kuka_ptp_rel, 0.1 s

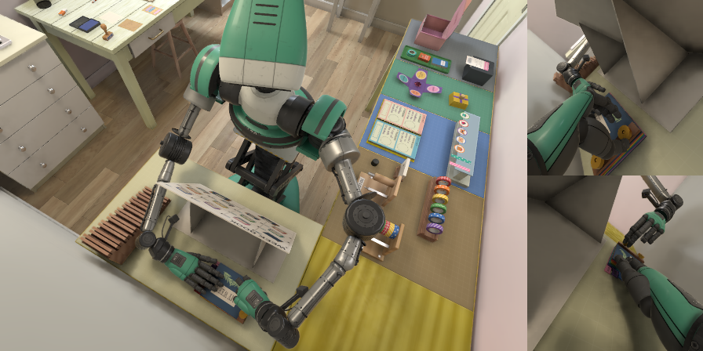R joints 63 3 -44 46 93 -71 -79, 570 84 774, -6 38 -92, -7 92 38, 30, tips 55 104 75, 27 143 97, 4 153 102, -17 144 98, -40 123 85. L joints 100 50 -104 64 140 -82 -97, 540 267 855, -6 -11 -99, 21 97 -12, 37, tips 17 -19 125, 24 -70 125, 6 -70 125, -10 -40 66, -21 -39 60. Torso joints 198. Base. Camera 620 308 1739, -44 -23 -87, -54 84 5

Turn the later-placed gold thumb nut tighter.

R: PTP_REL {A1 -0.04, A2 0.04, A3 -0.02, A4 0.14, A5 -0.03, A6 0.02, A7 0.08}
R: GRIP(14.5)
L: PTP_REL {A1 -0.02, A2 -0.08, A3 0.24, A4 1.11, A5 -0.23, A6 0.80, A7 0.92}
L: GRIP(22.0)
